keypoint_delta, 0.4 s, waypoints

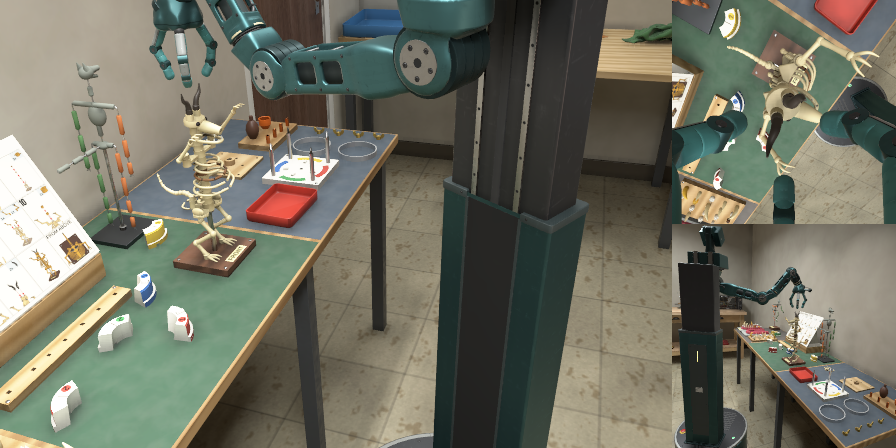R -314 377 1275, 0 100 0, 94 0 -34, 64, tips 0 -41 153, 35 20 153, -35 20 153. Base. Camera 1592, -2 50 87, 100 4 0

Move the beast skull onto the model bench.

R500596502495500502503501499t500500500i500500500m500500500 B500500500
